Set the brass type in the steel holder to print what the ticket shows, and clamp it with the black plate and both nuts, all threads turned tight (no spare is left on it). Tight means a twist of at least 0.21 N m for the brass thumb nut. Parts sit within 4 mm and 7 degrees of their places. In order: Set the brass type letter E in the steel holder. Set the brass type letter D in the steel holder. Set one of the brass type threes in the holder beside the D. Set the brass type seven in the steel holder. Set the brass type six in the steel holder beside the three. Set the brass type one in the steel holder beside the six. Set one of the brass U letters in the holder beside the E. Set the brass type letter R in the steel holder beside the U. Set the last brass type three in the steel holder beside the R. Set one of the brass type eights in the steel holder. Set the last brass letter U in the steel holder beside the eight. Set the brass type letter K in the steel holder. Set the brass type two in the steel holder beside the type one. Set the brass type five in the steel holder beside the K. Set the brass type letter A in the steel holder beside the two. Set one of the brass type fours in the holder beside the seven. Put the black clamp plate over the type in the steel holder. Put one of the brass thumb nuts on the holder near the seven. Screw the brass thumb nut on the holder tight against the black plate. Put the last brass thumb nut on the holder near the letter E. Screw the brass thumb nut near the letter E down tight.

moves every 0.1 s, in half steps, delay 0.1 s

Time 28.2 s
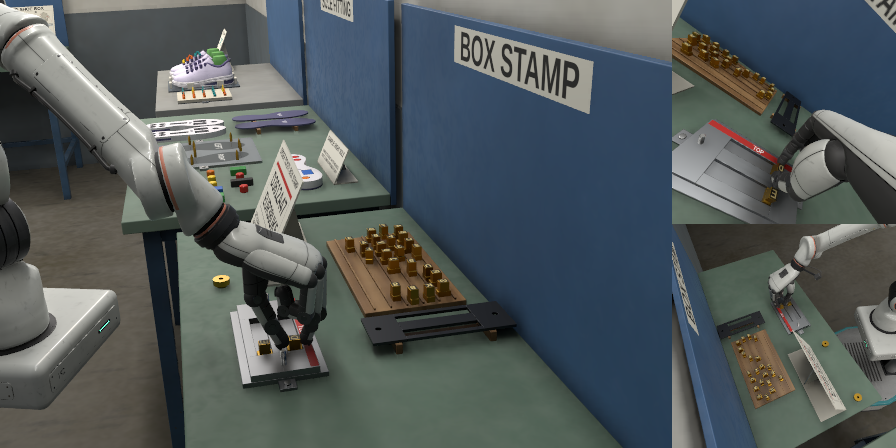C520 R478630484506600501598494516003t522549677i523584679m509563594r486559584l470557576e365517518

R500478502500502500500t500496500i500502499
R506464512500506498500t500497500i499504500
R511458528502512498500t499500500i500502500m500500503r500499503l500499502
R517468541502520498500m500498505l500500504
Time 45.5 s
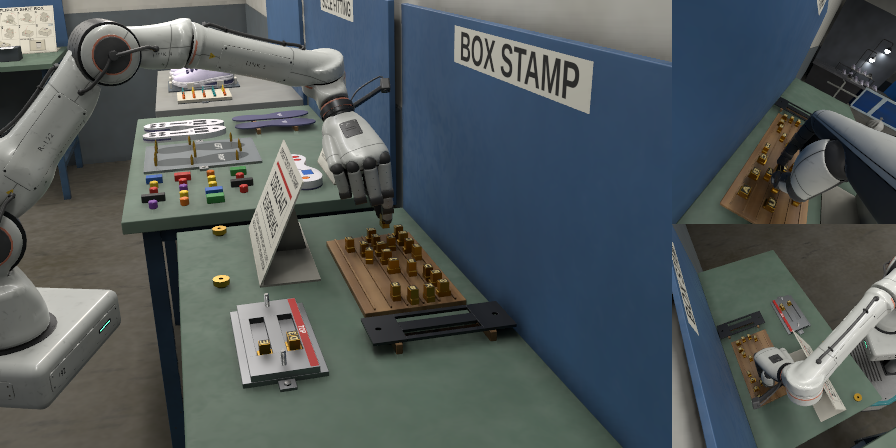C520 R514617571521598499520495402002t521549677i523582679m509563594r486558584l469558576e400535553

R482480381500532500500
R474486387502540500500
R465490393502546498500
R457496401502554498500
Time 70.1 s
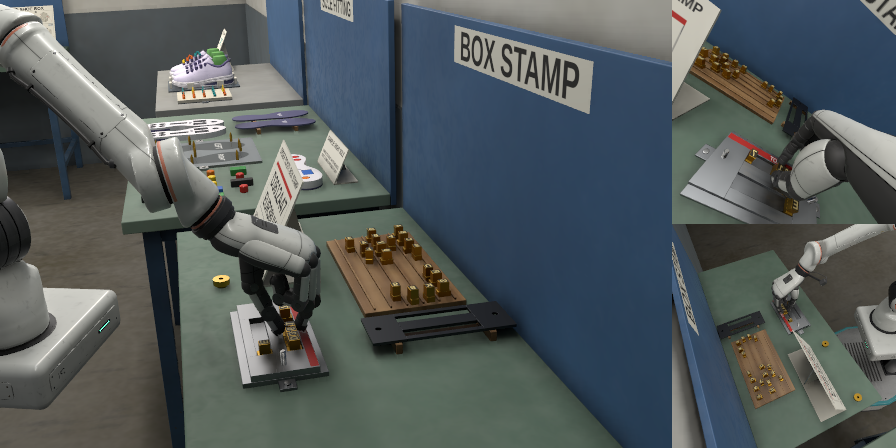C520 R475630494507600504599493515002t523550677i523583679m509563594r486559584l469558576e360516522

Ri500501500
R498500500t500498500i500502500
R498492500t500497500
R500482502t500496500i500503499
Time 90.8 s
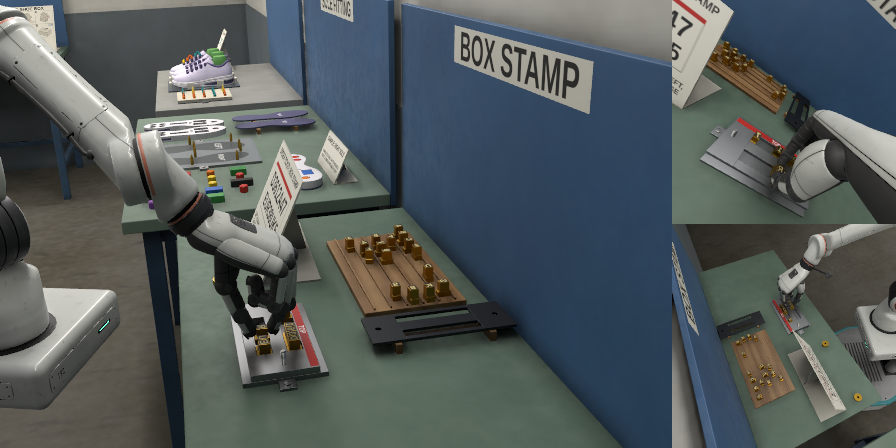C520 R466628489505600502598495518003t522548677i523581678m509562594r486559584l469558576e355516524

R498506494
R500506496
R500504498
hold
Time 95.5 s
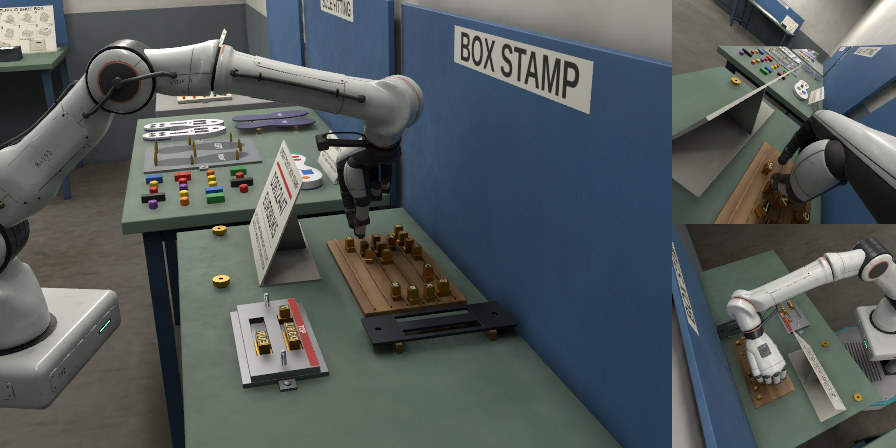C520 R501623575498600506473494596007t521546677i522587678m509562605r486557594l470555585e414542532

R486522504
R492522500
R496516498t500504500i500497500
R498506498t500506500i500495500
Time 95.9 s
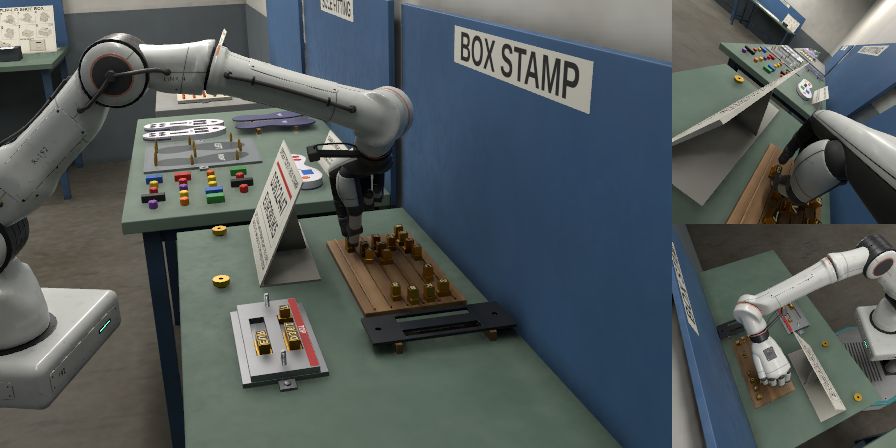C520 R498628576499600506473494596009t521545677i522587678m509562605r486557594l470555585e413542532

Rt500506500
Rt500505500i501495500
Rt500503499i500497499
Rt501505498i501494498m500500496r500501496l501501497
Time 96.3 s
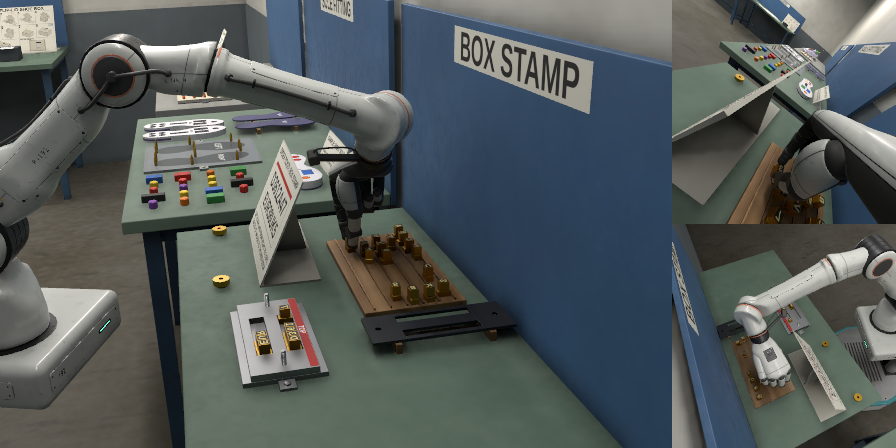C520 R498628576499600506473494596002t521549677i522584679m509562605r486557594l470555585e413542532

Ri501495498r500500496l501501496
R498488498t501507498i501494498m500500495r500500496
R496476496500502500500i501494499m500500495r500500496l500500496
R494462488500506500500r500500496
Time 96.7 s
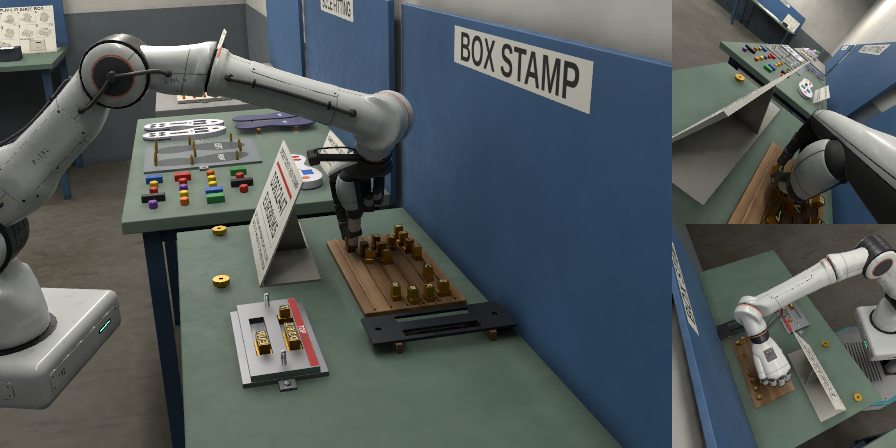C520 R498628576499600506473494596002t521549677i523583678m509562601r486557590l470556581e413542532

R487458474500514502500m500500496r500501496l500501497
R476466441498532506500m500500496l500501498
R463480411496550508500
R455490391494562508500r499502498l500501499
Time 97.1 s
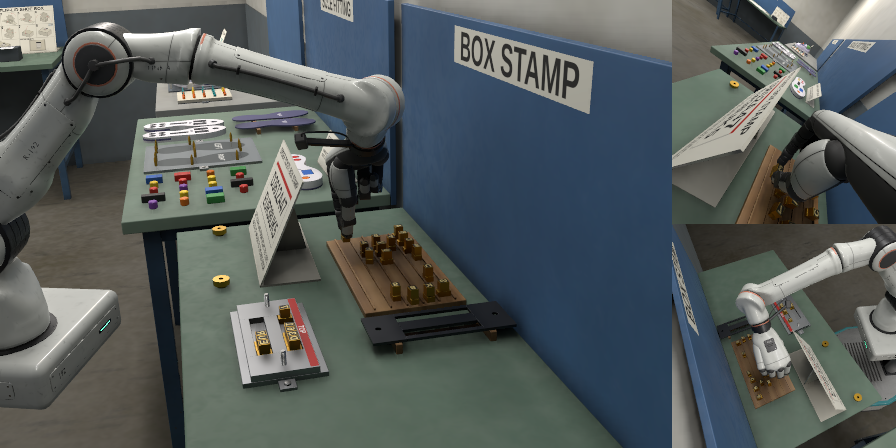C520 R495620566497600505491495600002t521550677i523583679m509562595r486558586l469557577e402532527

R452494384494566508500
R452494380492568508500
R452496378490568508500
R452496382488566508500
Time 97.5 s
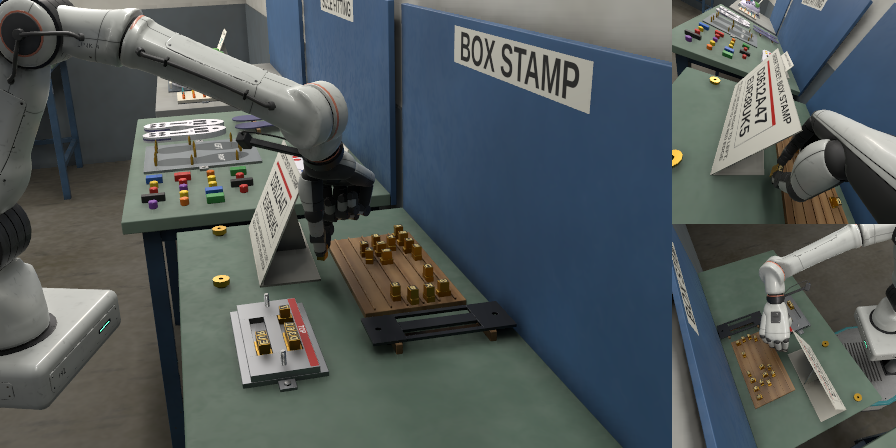C520 R485620541492600503541500591002t521550677i523583679m509562594r486559584l469558576e382522521

R452496382486566508500
R452494380486566506500
R454496380484566505500
R454502384484564505500
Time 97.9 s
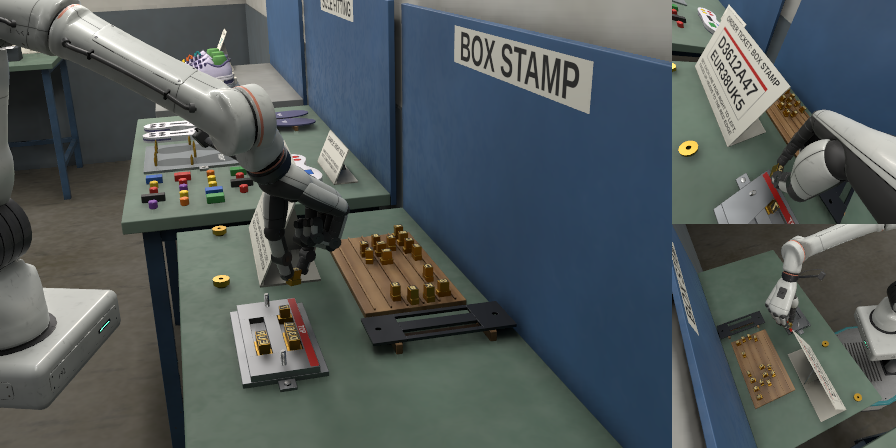C520 R474619515488599501581510558002t521550677i523583679m509562594r486559584l469558576e365517522

R459508395484558505500
R469510419486544504500
R482508449488528502500
R493504478492512502500
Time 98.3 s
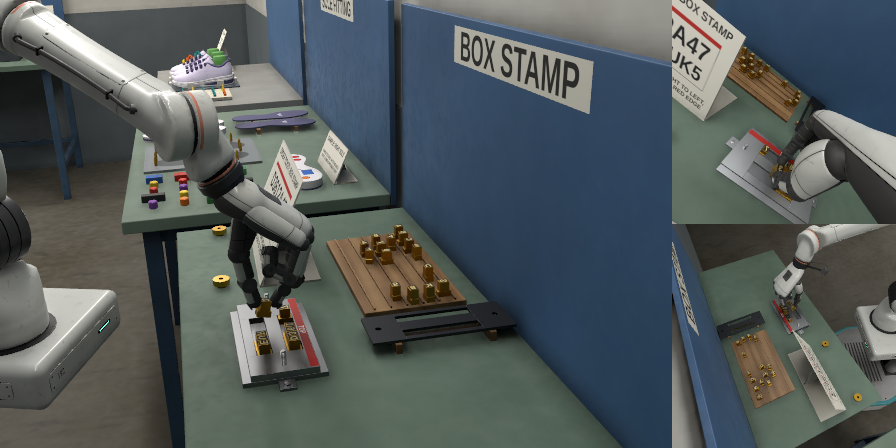C520 R467621496485599499596515524002t521550677i523583679m509562594r486559584l469558576e358516523

R498500494
hold
hold
hold
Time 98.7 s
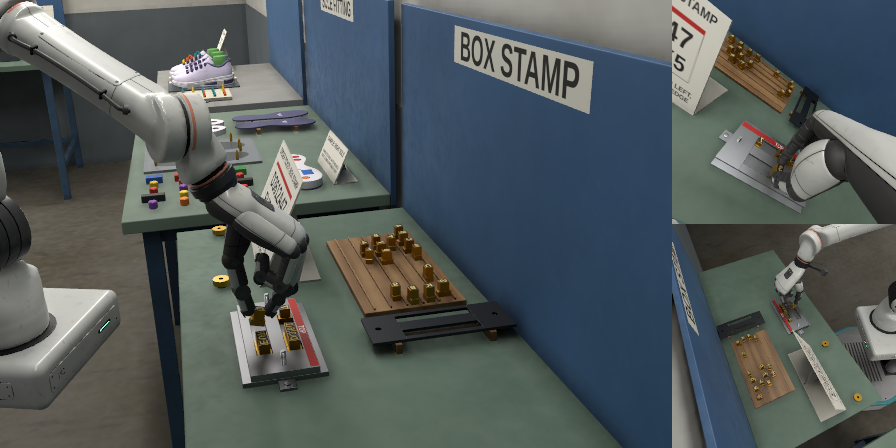C520 R465622493484599497597517518002t521550677i523583679m509562594r486559584l469558576e357516524

hold
hold
R500500502
hold
hold
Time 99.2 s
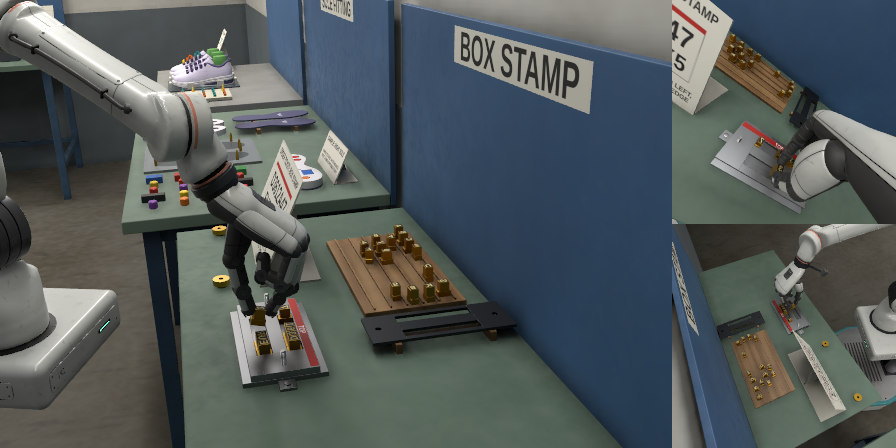C520 R466622493484599496597517519002t521550677i523583679m509562594r486559584l469558576e358516524

hold
R500506498500502498500
R500512496500504498500
R498518496
R498520500500502500500
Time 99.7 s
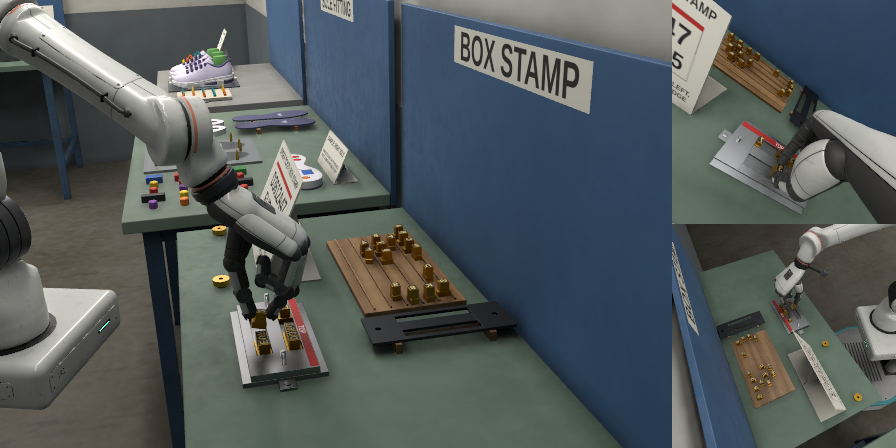C520 R466624493484599497597516517002t521550677i523583679m509562594r486559584l469558576e358516523

R500518500
R500512500
R500504500500500498500
R500500500500500494500
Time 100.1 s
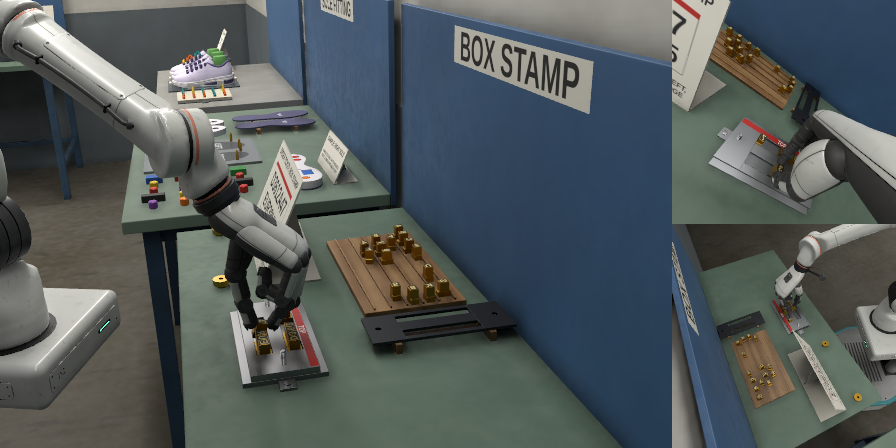C520 R466628493484599497597516516002t521550677i523583679m509562594r486559584l469558576e359516523

R496498500502500486500
R490500500505500478500
R486502498507500472500
R486502496507500472500
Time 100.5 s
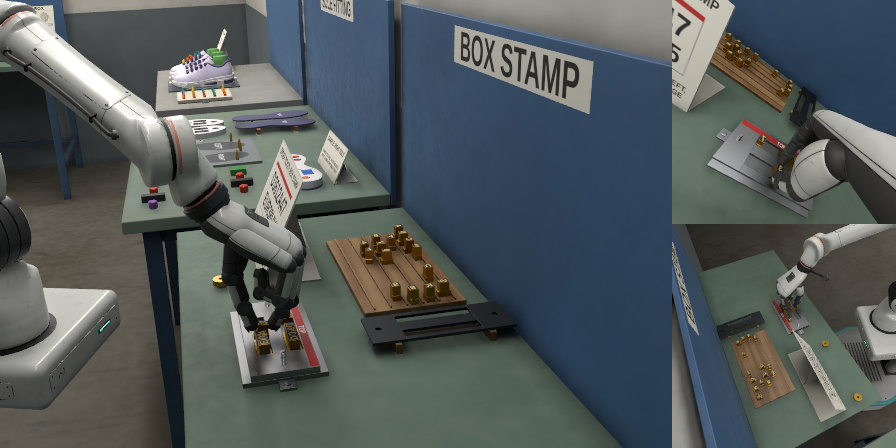C520 R466628493496600499598504517002t521550677i523582679m509562594r486559584l469558576e354516525

R490504494505500482500
R496506494
R500506496
R500506496
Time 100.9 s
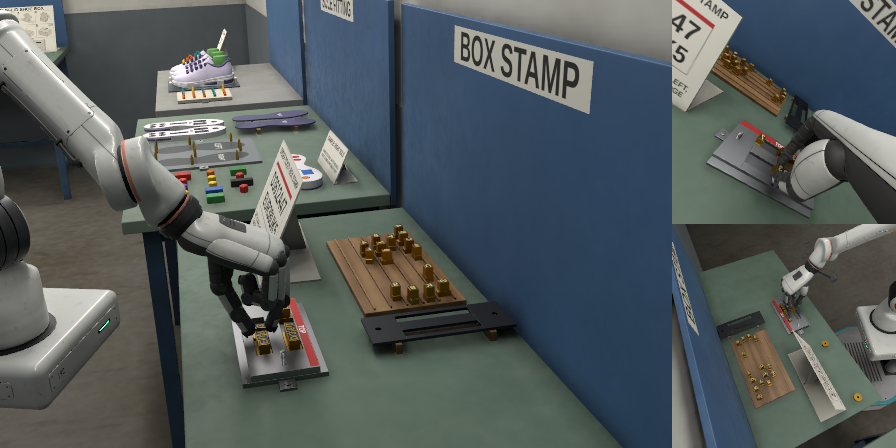C520 R465629492507600502598493517002t521550677i523583679m509562594r486559584l469558576e353516526

R500504498
hold
hold
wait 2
R500502498t501503499i500497499
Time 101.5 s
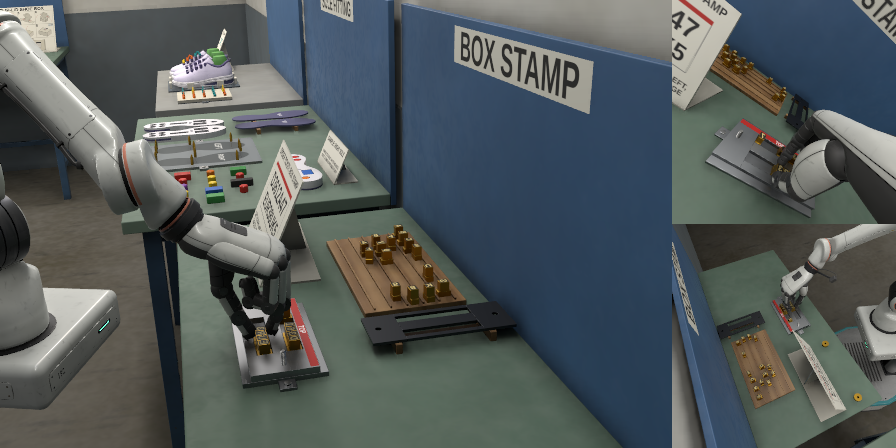C520 R465630491507600502598493517002t522549677i523583679m509562594r486559584l469558576e353516525

R500504498t500501500i500499500
Rt500499500i500501500
R498500500t500498500i500502500
R498494500t499497500i500502500
R500484500500502500500t499496500i499503500
R506470504500506500500i500504500
R514464508500512500500t500501500i500502500m500499504r500498504l500499502
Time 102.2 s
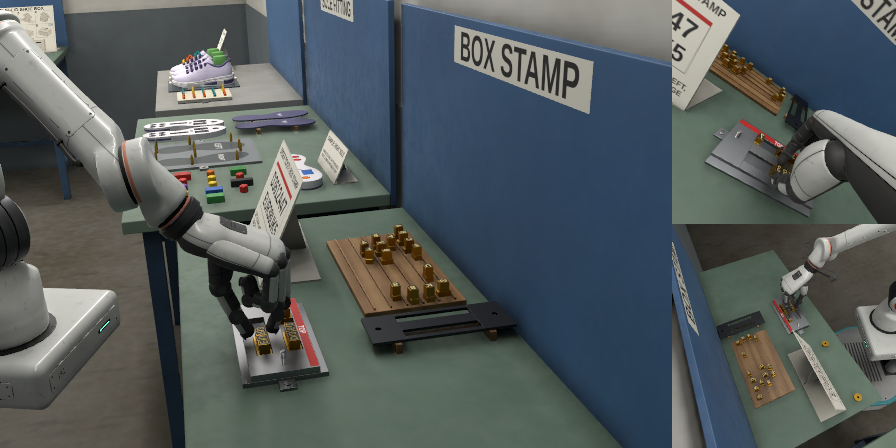C520 R465628491507600502599493516007t521546677i522586679m509562594r486559584l469558576e351516526

R526472515500520500500i500500499m500499507r500498507
R535486521502528500500m499500507l500499502
R539492523500530500500m499501507r500500505l501500502
R535494521500528498500m500500503r500500503l501500502
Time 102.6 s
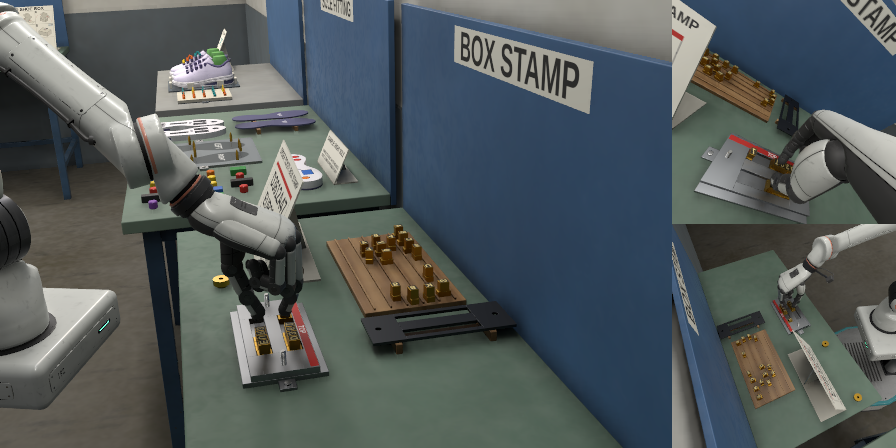C520 R471623495506600502600494499006t522547677i523586678m509562601r486557591l469557578e350516527

R529496517500524498500m500500503r500500503l501500502
R526498515500522498500l500500502
R528498515500522498500l500500502
R527498517502522498500l500500502
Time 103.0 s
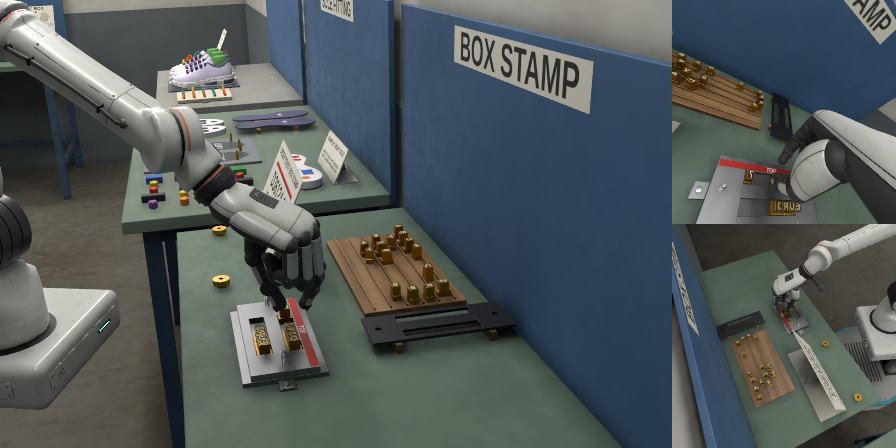C520 R478622498507600500598493481006t522547677i523586678m509562605r486557594l469557581e352516527

R527496517502522498500l501500502
R527498517500522498500
R527498517500522498500l501499501
R529498517502522498500
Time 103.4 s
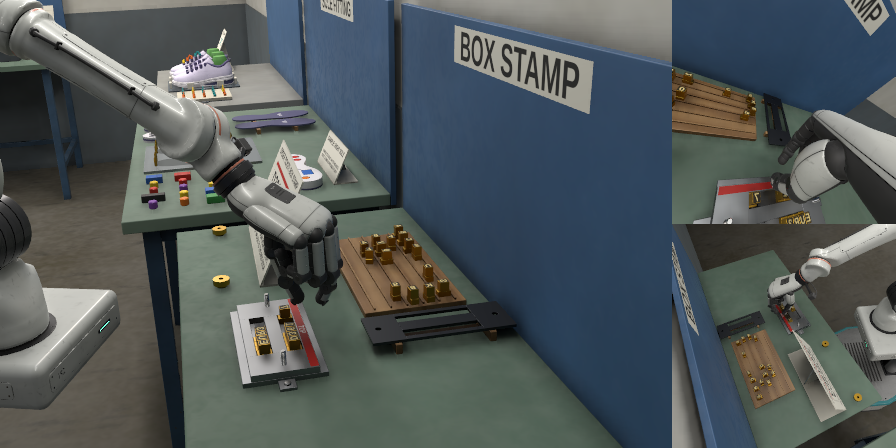C520 R484622502508600500593493465006t522547677i523586678m509562605r486557594l469557583e356516526

R530498515502524498500l500499501
R530496515500524498500
R539496521500532498500
R555496530502544498500
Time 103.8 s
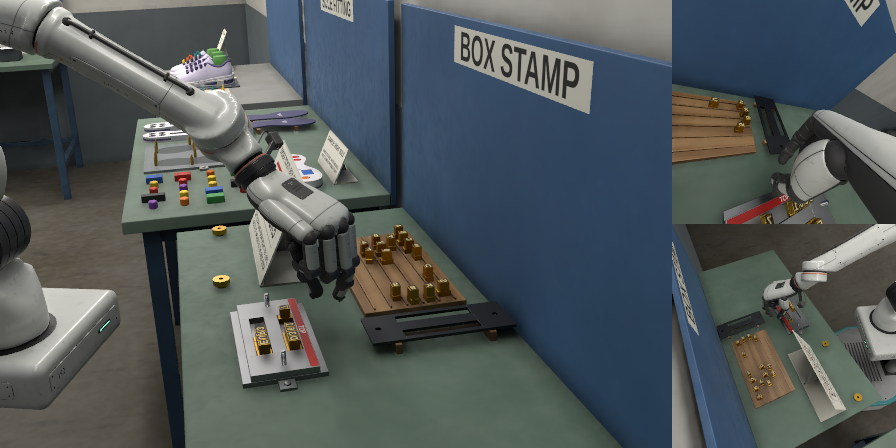C520 R491622506509600500585493448006t522547677i523586678m509562605r486557594l469556584e363517526

R569498536502554498500
R577498540502560496500
R577502542504560496500
R575506542504558496500
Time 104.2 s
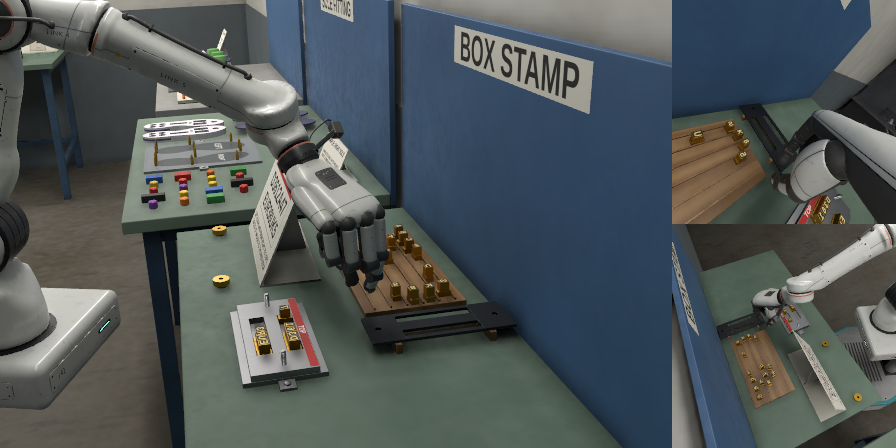C520 R507621514510599499557493418006t522547677i523586678m509562605r486557594l469556584e385523531

R559508534504546498500
R541506525502532498500
R522502513502518498500
R508500504502508500500
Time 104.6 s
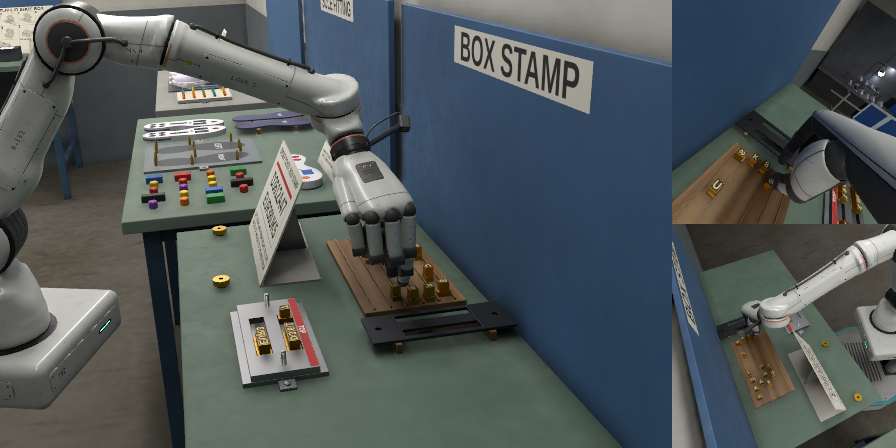C520 R518623521511599497529494404006t522547677i523586678m509562605r486557594l469556584e400531536

hold
hold
hold
hold
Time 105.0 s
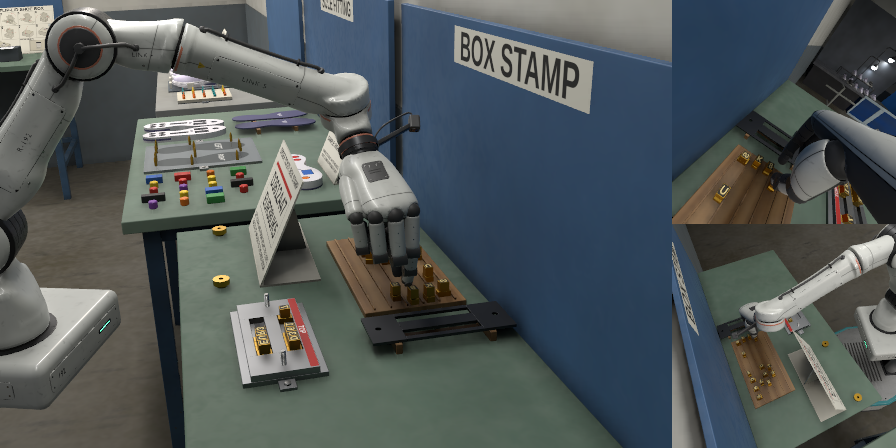C520 R519623521511599498527495404006t522547677i523586678m509562605r486557594l469556584e401532536

hold
hold
R498496498
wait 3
R508504494t500498500i499502500
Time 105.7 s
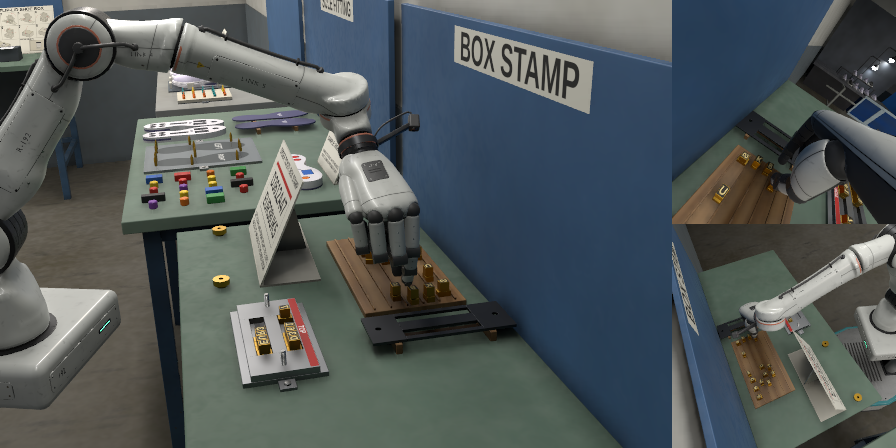C520 R519622521511599498527495404006t522547677i523586678m509562605r486557594l469556584e401531535

R518510493500500498500
R518520493
R512524494
R504520496
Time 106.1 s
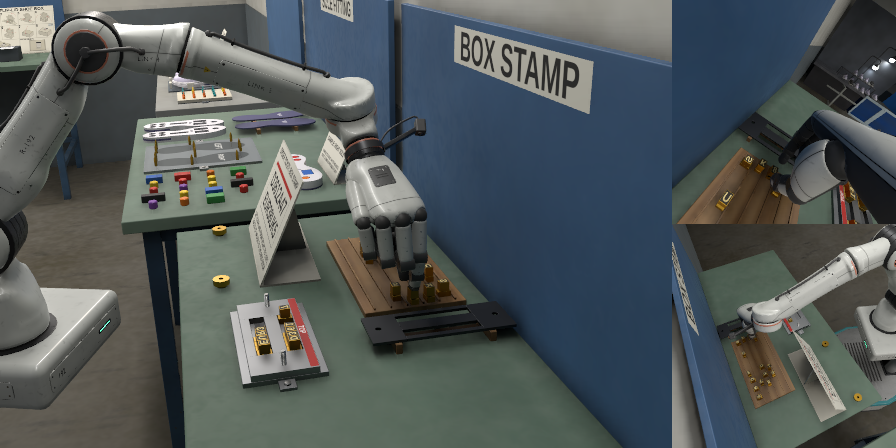C520 R523626520511599498527495404008t521545677i522588678m509562605r486557594l469556584e404534535

R498514498t500504500i500498500
R498506498t500506500i500496500
hold
R498498500t500500499i501496500
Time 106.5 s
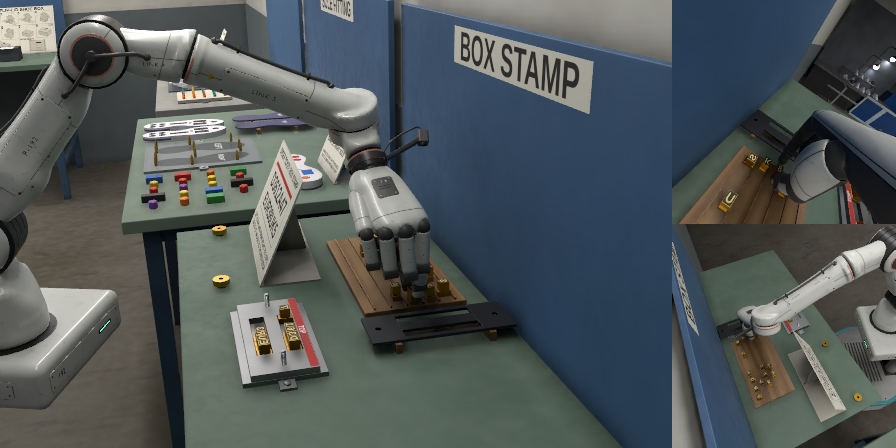C520 R523629519512599498527495404003t521549677i522585678m509562605r486557594l469556584e405535536

Rt500502499i500499499
Rt501506498i501496498m500500498r500500497l501500498
R498496498i500497499m500500495r500500496l501501496
R498488498r500500496
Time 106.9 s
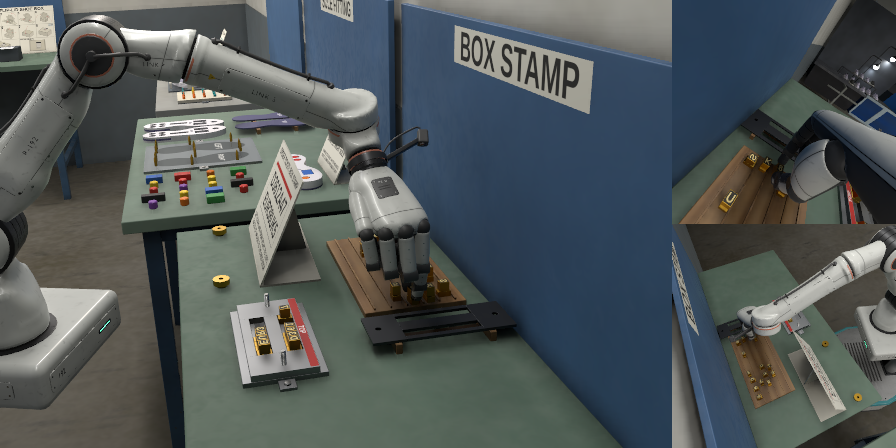C520 R523629520512599498527495404002t522550676i523584677m509562604r486557593l470556583e405535536

R498478498500498500500t500505499m500500495r500500496l501501496
R494466496500496500500m500500496r500500496l500501497
R484458491500490502500m500500496r500501496l500501497
R462464485500474506500m500500496r500501497l500501497
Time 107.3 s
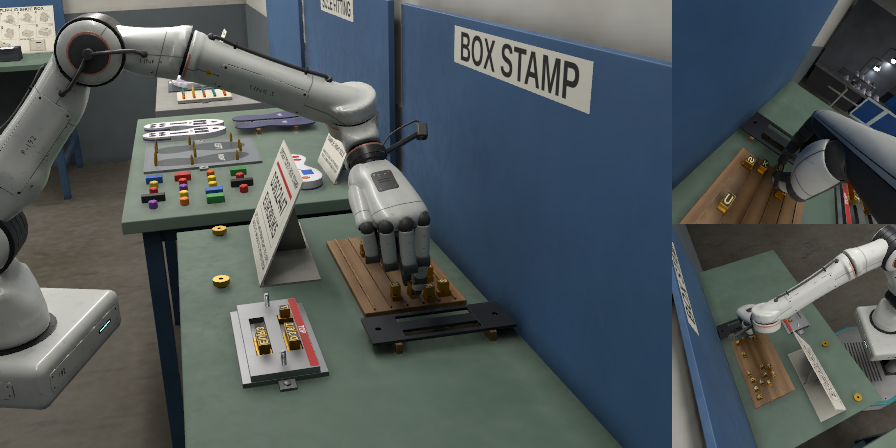C520 R522624519511599498529495405001t521551676i522584678m509562598r486557587l470557578e401532535

R441478476498458510500
R423490468500446512500i501496499m500500498r500502498
R417494465502442512500
R419496465504442510500
